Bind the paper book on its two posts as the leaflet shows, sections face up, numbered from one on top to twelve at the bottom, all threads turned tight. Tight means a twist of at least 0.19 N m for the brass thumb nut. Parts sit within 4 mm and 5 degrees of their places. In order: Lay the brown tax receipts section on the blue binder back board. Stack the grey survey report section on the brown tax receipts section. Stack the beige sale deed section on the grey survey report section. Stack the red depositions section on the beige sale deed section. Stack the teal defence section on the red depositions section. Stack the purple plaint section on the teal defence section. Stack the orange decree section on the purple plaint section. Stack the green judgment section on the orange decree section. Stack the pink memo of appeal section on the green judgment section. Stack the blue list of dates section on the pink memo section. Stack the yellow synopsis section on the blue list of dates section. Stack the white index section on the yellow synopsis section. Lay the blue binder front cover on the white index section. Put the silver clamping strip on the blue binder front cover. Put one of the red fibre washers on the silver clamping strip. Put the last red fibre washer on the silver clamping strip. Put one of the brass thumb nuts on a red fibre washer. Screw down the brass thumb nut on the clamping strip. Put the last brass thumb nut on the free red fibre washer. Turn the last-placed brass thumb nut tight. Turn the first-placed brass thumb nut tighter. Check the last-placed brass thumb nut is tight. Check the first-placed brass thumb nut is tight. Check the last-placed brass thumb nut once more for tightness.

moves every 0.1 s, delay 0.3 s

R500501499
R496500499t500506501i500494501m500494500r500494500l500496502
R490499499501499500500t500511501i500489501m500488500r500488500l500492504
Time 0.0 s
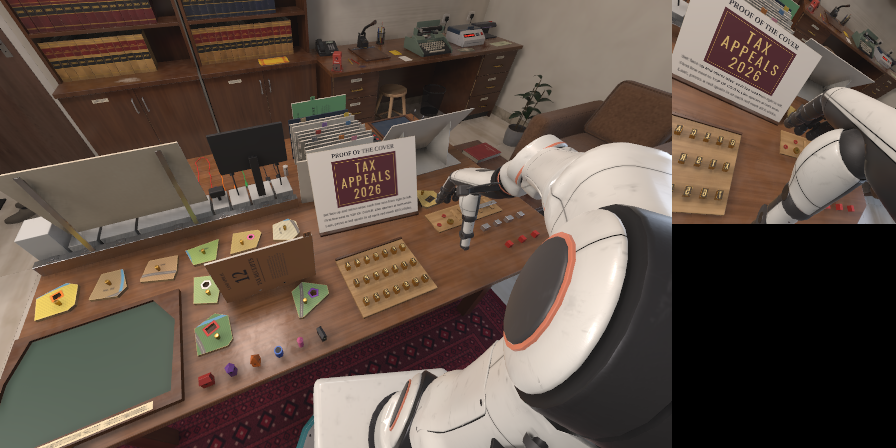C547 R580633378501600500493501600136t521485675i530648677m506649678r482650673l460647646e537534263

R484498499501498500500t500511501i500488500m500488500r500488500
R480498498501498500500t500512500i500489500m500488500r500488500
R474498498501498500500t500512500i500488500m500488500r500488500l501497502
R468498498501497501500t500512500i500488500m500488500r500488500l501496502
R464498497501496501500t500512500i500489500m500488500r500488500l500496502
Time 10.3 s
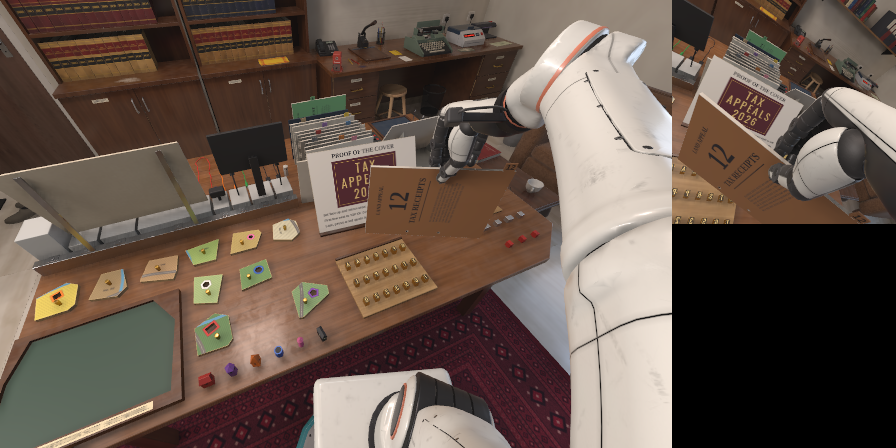C547 R558589372499599510492490599000t522555676i530578678m506575678r483572672l461574655e526539238

R500500500
R500500501
hold
hold
hold
B500500501
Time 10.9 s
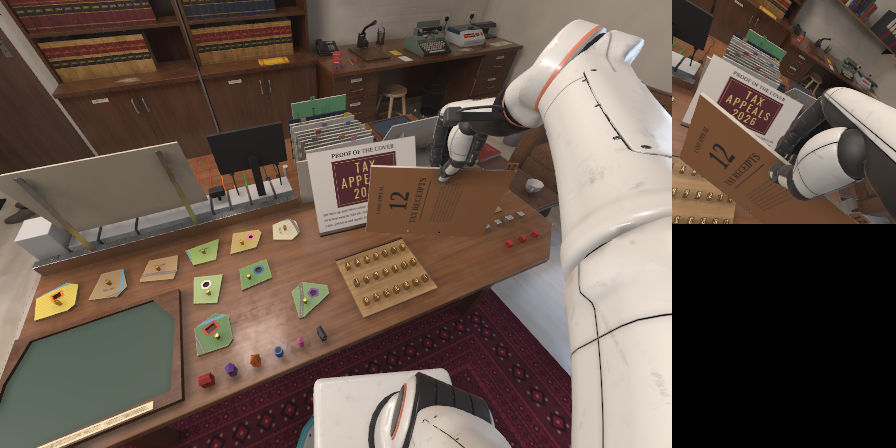C547 R558589372500599510492490599000t522555676i529578678m506575678r482572672l461574655e527539238

B500502505
B500504511
B501506517
B501508522
B501510528
B501511534
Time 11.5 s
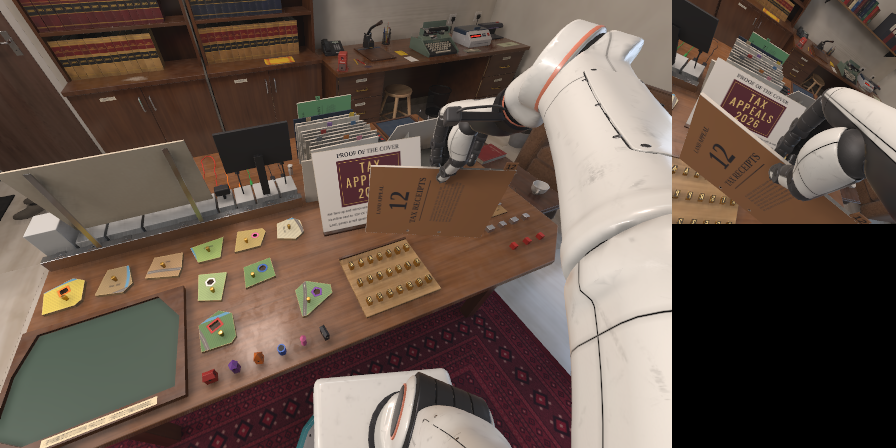C547 R558589372499599510492490599000t522555676i529578678m506575678r482572672l461574655e527539238

B501513539
Rt500527489m500494498 B501515543
B501517549
B501518554
B501519557
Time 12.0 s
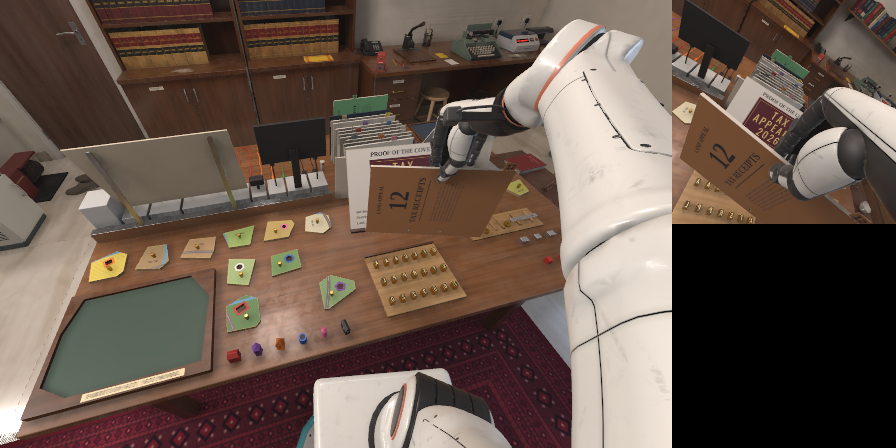C547 R558589372499599510492490599000t522555676i529578678m506575678r482572672l461574655e527539238

B502521562
B502523567
B501524570
B501525572
B502526575
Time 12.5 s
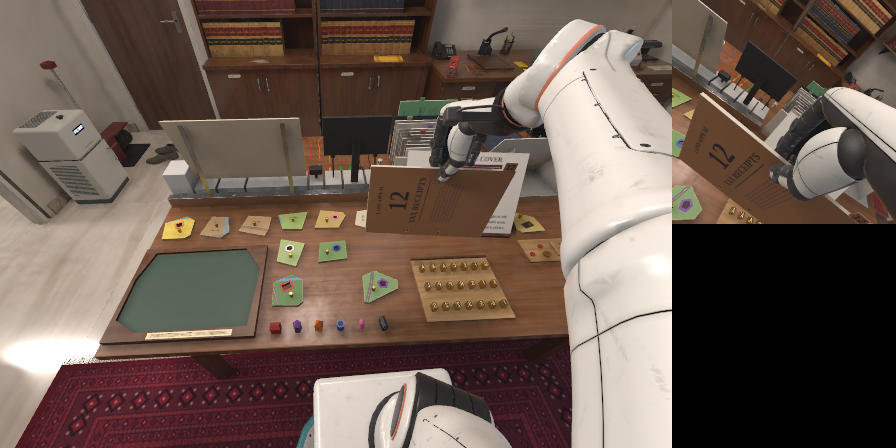C547 R558589372499599510492490599000t522555676i529578678m506575678r482572672l461574655e526539239

B501527579
B501527580
R499500498 B501528581
R500500499 B501528582
B501528585
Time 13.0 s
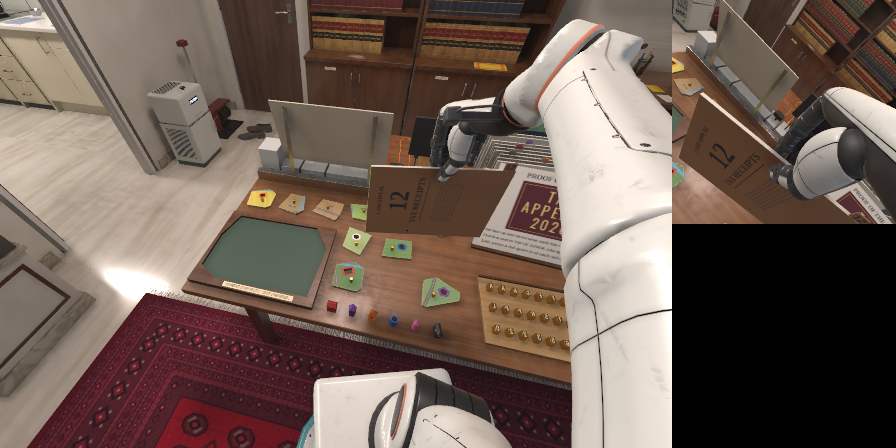C547 R558589372499600510492490599000t522555676i529578678m506575678r482572672l461574655e528539238

B501528584
B501529585
B501529585
B502528583
B502528581
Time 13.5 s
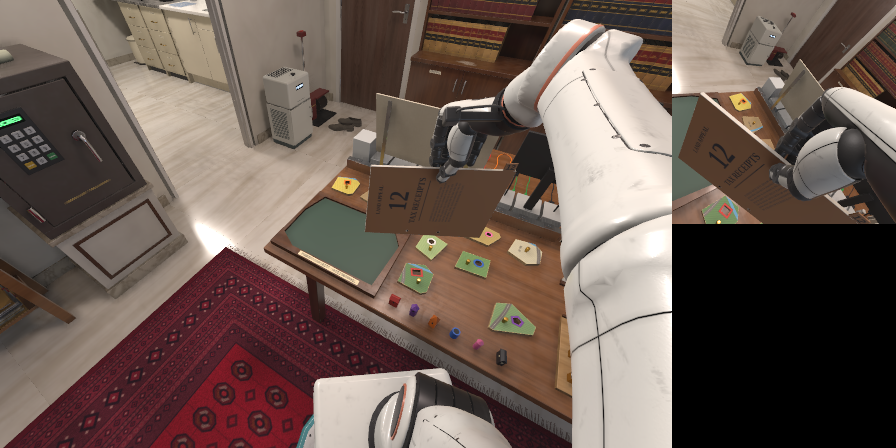C547 R558589372500600510492490599000t522555676i529578678m506575678r482572672l461574655e528539238

R501500500501500501500 B501527581
B501528581
B501527578
R500501500 B502525574
B501524571
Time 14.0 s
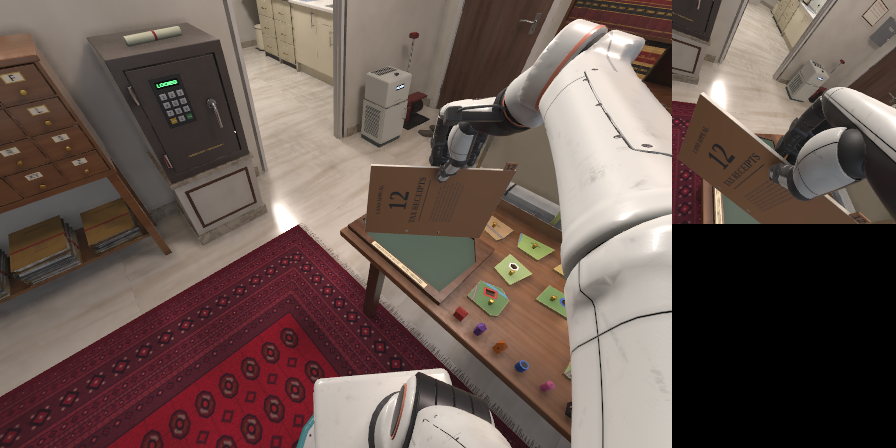C547 R558589372499599511492489599000t522555676i529578678m506575678r482572672l461574655e528539239

B501523569
B501522565
B501521561
B501519557
B501518553
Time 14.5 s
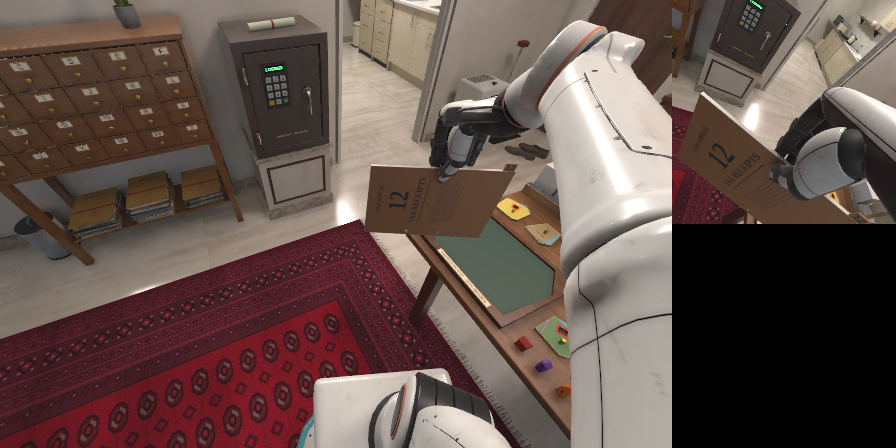C547 R558589372499599510492489599000t522555676i529578678m506575678r482572672l461574655e527539238

B502516548
B502515543
B501513537
B501511531
B501509526
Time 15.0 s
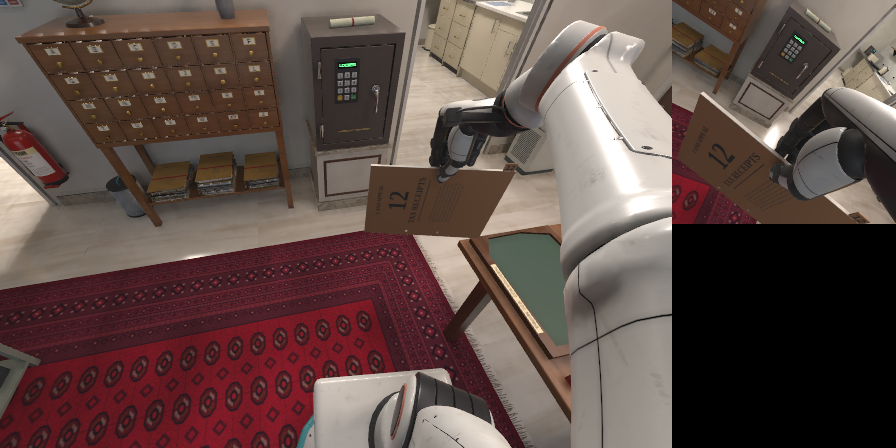C547 R558589372499599511492489599000t522555676i529578678m506575678r482572672l461574655e527539238

Rt499527489i500482492r500498499 B500507521
B500505515
B500503510
hold
hold
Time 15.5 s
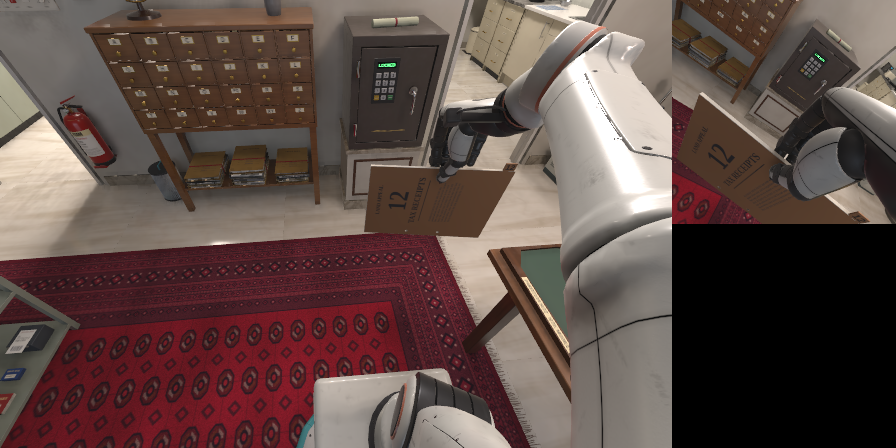C547 R558589372499599511492489599000t522555676i530577678m506575678r482573672l461574655e527539238

hold
hold
hold
B504500500
B511500500
B518500500
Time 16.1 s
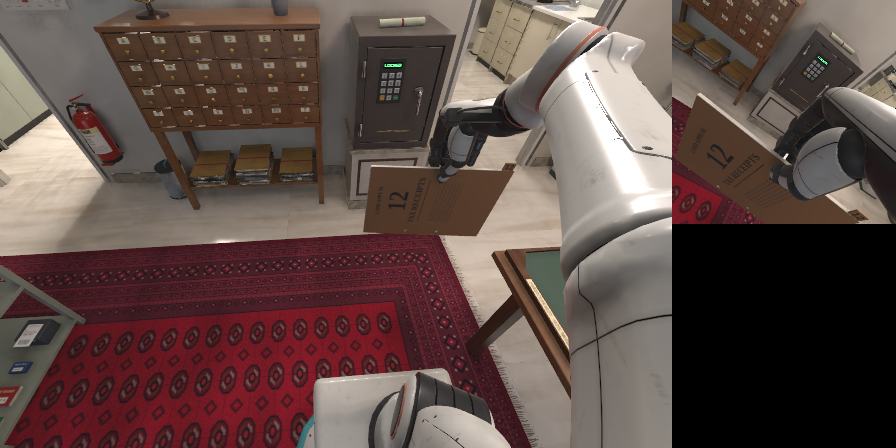C547 R558589372499599511492489599000t522555676i530577678m506575678r482573672l461574655e526539238

B525499500
B533499500
B540499500
B546499499
B551499499
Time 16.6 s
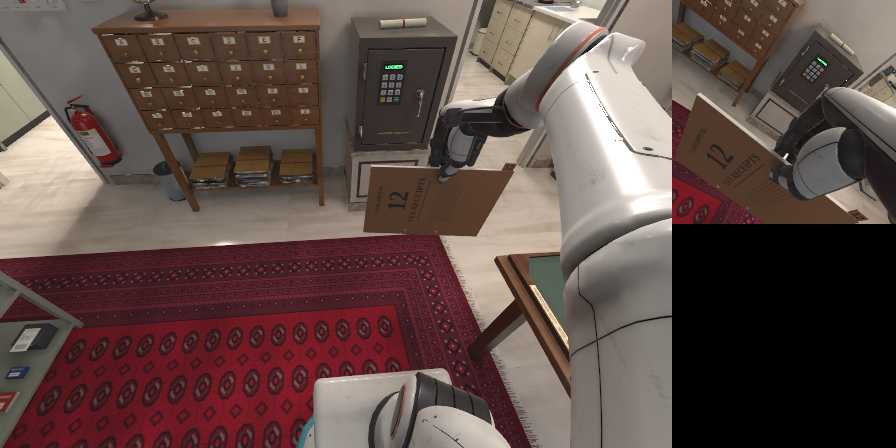C547 R558589372499599511492489599000t522555676i530577678m506575678r482573672l461574655e526539238

B556499500
B561499500
B564499499
B568499499
B570499500
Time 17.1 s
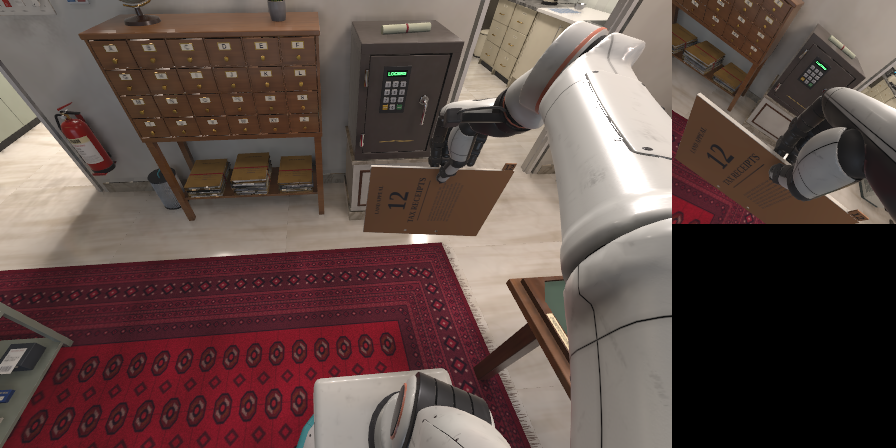C547 R558589372499599511492489599000t522555676i530577678m506575678r482573672l461574655e526539238

B570499500
B570499499
B569499499
B569499500
B567498500
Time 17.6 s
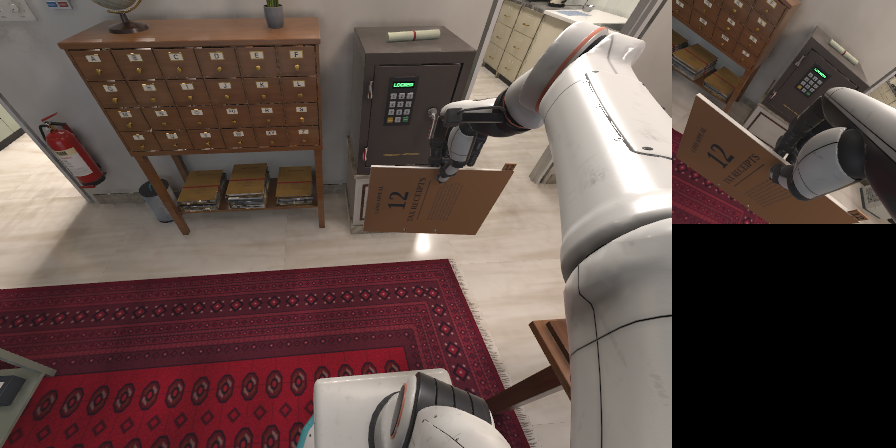C547 R558589372499599511492489599000t521555676i530577678m506575678r482573672l461574655e526539238

B565498500
B562499499
B557499499
B552499500
B546499500
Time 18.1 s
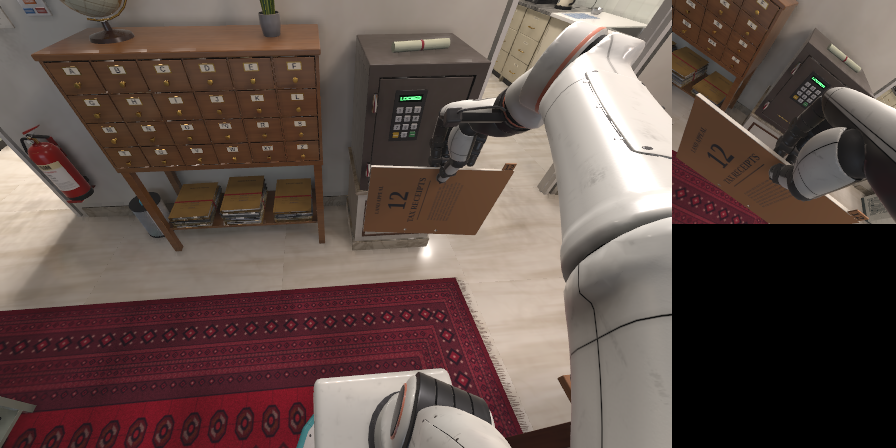C547 R558589372499599511492489599000t521555676i530577678m506575678r482573672l461574655e526539238

Rt499527489i498483493m501493496r501497499 B540499500
B534500500
B527500500
B520500499
B513500499
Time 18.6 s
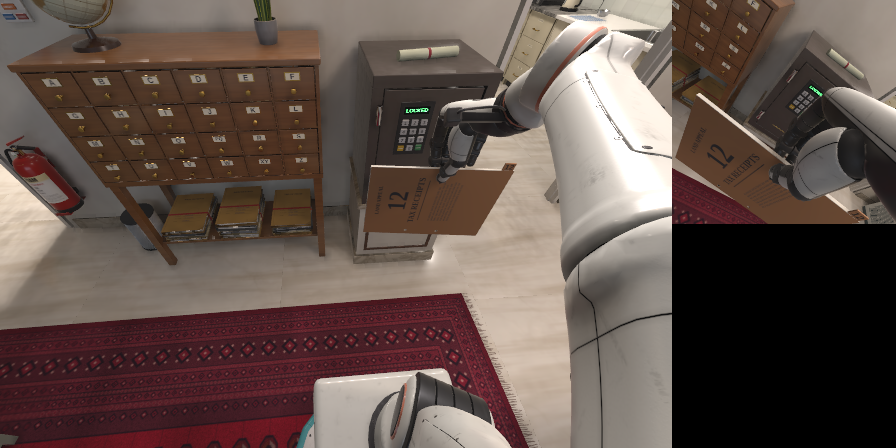C547 R558589372499599510492490599000t521555676i530577678m506575678r482573673l461574655e526539237

hold
B503500497
B507500491
B513499484
B519499477
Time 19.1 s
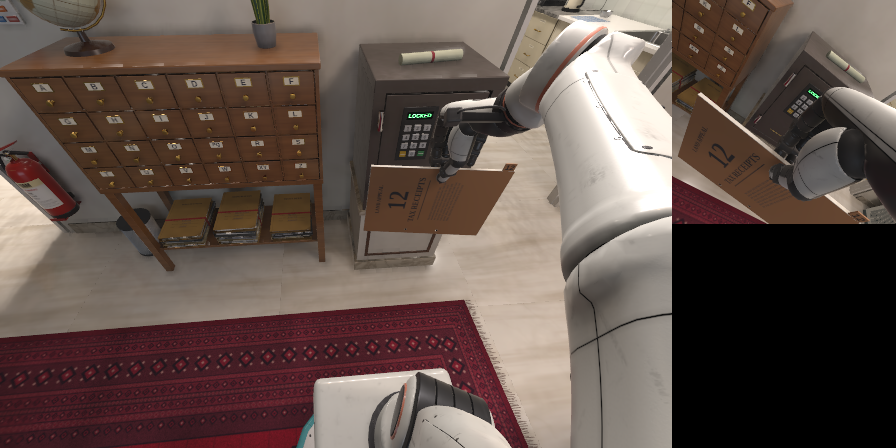C547 R558589372499599510492490599000t521555676i529577678m506575678r482573673l461574655e526539237

B525499471
B530499464
B534499458
B539499452
B543498447
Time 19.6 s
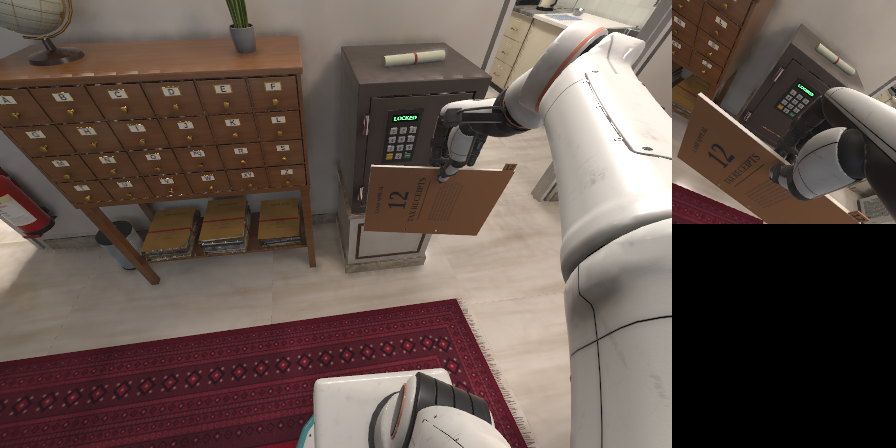C547 R558589372499599511492489599000t521555676i529577678m506575678r482573673l461574655e526539238

B547497443
B552497437
B555497433
B559496428
B561496426
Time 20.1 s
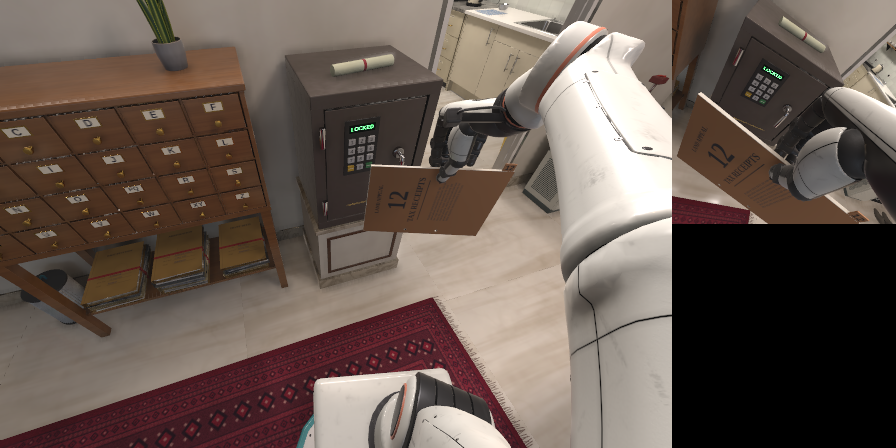C547 R558589372499599511492489599000t521555676i529577678m506575678r482573673l461574655e526539238

B563496422
B565495420
B567495418
B568495417
B569494416
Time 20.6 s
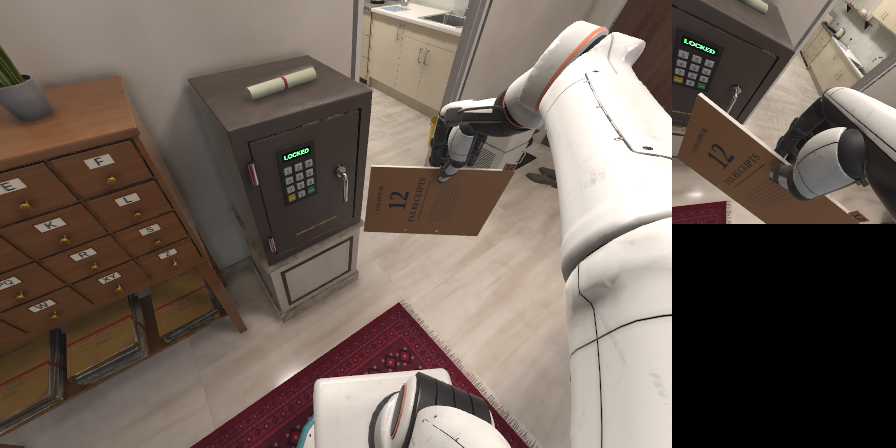C547 R558589372499599511492489599000t521555676i529577678m506575678r482573673l461574655e527539238

B569494416
B568495417
B567495418
B565495420
B564495421
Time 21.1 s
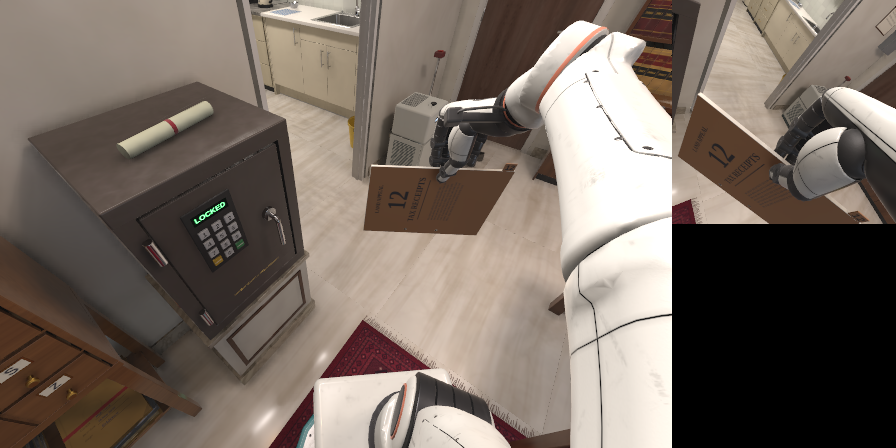C547 R558589372499599511492489599000t521555676i529577678m506575678r482573673l461574655e527539238

B562496424
B559496428
B557496430
B554497434
B550498439
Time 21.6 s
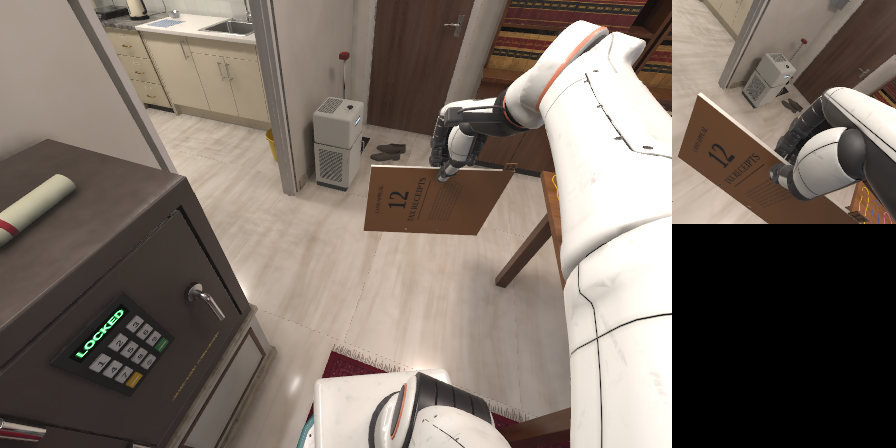C547 R558589372499599510492489599000t521555676i529577678m506575678r482573673l461574655e526539238

B546498444
B541498450
B536498456
B531499461
B526499467
